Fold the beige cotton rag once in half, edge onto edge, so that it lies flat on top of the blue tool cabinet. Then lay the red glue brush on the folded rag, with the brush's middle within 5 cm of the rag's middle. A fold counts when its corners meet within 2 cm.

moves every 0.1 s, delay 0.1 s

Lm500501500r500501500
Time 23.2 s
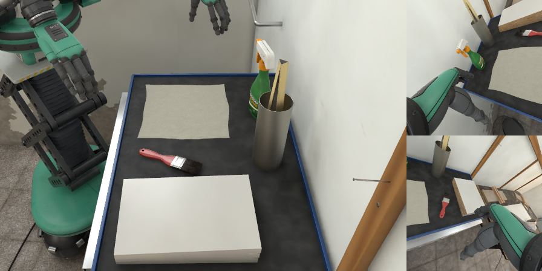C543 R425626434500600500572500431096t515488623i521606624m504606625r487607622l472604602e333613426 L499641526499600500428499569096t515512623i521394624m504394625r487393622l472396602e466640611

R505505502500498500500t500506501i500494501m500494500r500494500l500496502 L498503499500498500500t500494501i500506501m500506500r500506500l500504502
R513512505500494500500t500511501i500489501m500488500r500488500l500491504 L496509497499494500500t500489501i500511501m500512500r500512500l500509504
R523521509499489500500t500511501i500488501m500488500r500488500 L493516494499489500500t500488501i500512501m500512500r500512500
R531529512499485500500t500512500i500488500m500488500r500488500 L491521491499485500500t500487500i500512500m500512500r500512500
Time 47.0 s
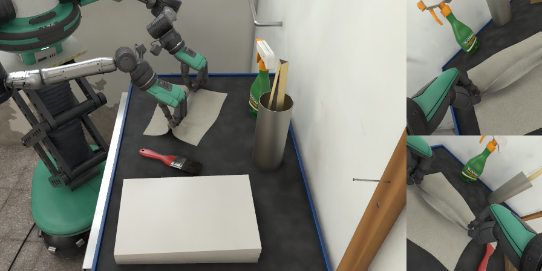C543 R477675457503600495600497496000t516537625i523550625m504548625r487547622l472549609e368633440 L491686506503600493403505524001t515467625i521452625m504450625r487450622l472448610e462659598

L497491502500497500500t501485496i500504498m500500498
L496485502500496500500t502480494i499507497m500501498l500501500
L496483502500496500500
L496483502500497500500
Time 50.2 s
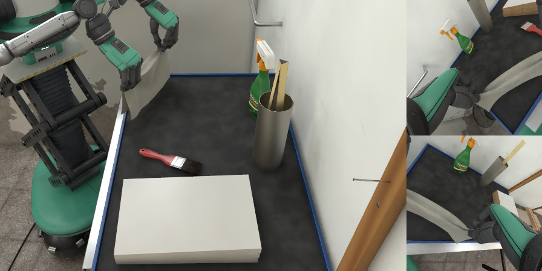C543 R446653468491600503592509463000t516537625i523550625m504548625r487547622l472549609e356623432 L466654516491600503408491537000t515464625i521451625m504451624r487453622l473451610e471638599

hold
hold
hold
hold
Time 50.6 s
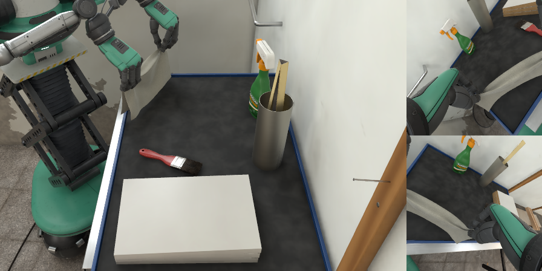C543 R446653468491600503592509463000t516537625i523550625m504548625r487547622l472549609e356623432 L466654516491600503408491537000t515464625i521451625m504451624r487453622l473451610e471638599

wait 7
R508506496 L508502496e501496502
R517513493501500501500 L517505493501500501500e501493502
R525517490502500504500 L525508490502500504500e501496498
R529516489502500505500 L530510488502500506500
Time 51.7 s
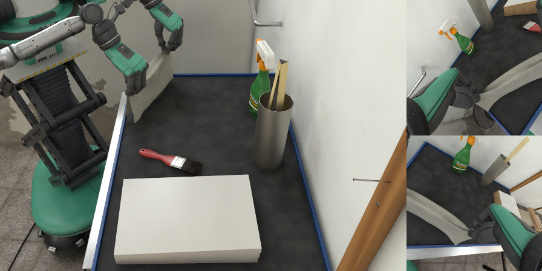C543 R451657466490599504592511463000t516537625i523550625m504548625r487547622l472549609e358624433 L471656514490599505408489537000t515464625i521451625m504451624r487453622l473451610e471636599

R530517488502500506500 L530515488502500506500
R529516488503500507500 L528519489502500507500
R526519490503500507500 L527523489502500507500
R524522490502500507500 L525525490503500507500
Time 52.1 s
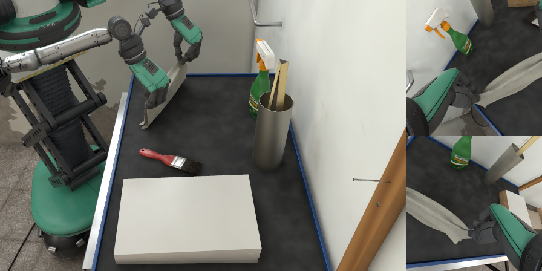C543 R464664461480597509590522464000t516537625i523550625m504548625r487547622l472549609e369625440 L483663509479597508410478536000t515464625i521451625m504451624r487453622l473451610e472638596

R522524491502500507500 L522526491503500507500
R521524492502500506500 L520527492502500506500
R519523493502500505500 L518526492501500505500
R516522494502500504500 L516524493501500504500
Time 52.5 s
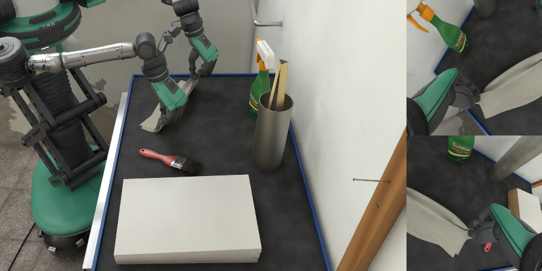C543 R473674458469594512588533465000t516537625i523550625m504548625r487547622l472549609e380627451 L493675505469594512413467535000t515464625i521451625m504451624r487453622l473451610e472642590

R512520495501500503500 L513521495501500503500
R510517496500500502500 L510517496501500502500
R506509498 L505510498
hold
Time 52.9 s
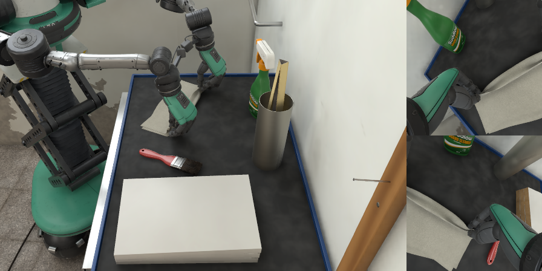C543 R478682456465592514586538466000t516537625i523550625m504548625r487547622l472549609e389628463 L498684503465592514414462535000t515464625i521451625m504451624r487453622l473451610e472645586

hold
R499500499
hold
R500500500
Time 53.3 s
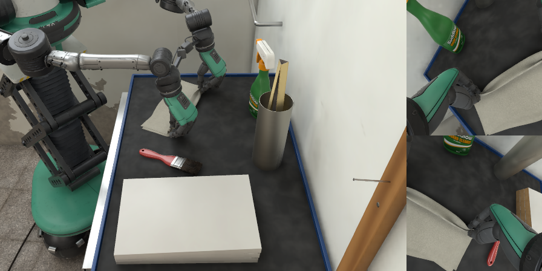C543 R478682455465593514586537465000t516537625i523550625m504548625r487547622l472549609e389628464 L498684503465593514414462535000t515464625i521451625m504451624r487453622l473451610e471645586

hold
R500499500
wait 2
R500500500i497490496 Lt502483494i499508497l500499500
Rt500510496i498498499m500504500r499507501l498506501 Lt501495498i500497501m500491502r499489502l497490502
Rt500494499i500515502m500517501r499517501l498518501 Lt500517501i500474503m500475503r498475503l496472503
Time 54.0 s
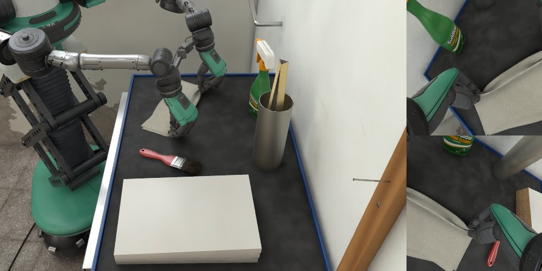C543 R478682455465593514586537465000t515537625i523550625m504548625r487547622l472549609e390628464 L498684503465593514414462535000t515464625i521451625m504451624r487453622l473451610e471645586

Rt500484499i500523500m500522501r499525500l500525500 Lt500533500i500464501m500465501r497459500l498463500
Rt501481500i499524500m500516500r500520500 Lt500534500i499466499m500467499r501471499l503471497
Rt500486500i499516498m500513499r501512499 Li500477497r503484498l503482495
Rt500495500i499507499r501505499l501505499 Li500479496m500487499r503491498l503491497
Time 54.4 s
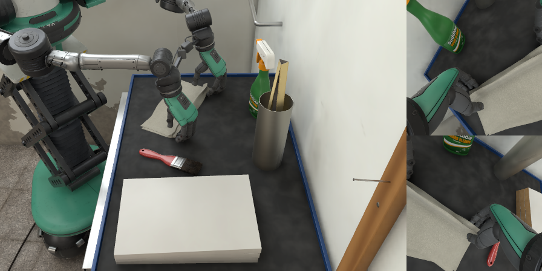C543 R478682455465593514586537465028t515524624i522568627m504567626r486570622l471572610e390628464 L498683503465593514414463535053t515490625i521425628m504419626r485416624l470416611e471645586

Rm500505500 Li500483497m500491500l500493498
Li500484497m500492500l500495498
Li500487498m500493500
Lm500493500
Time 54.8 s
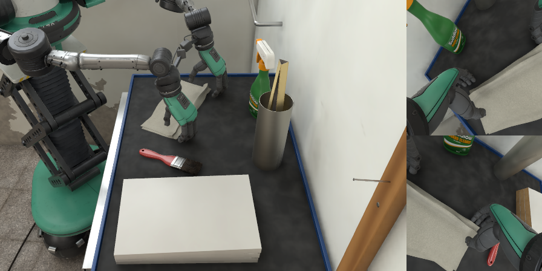C543 R478682455465593514586537465040t515519624i521574626m504575625r487575621l472577609e390628464 L498683503466593514414463535073t515498624i521409625m504410625r488408622l472408608e471645586

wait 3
Li500493499
Li500494500m501496501
R502499499 L502504501
R506493495 L507498502i500495500
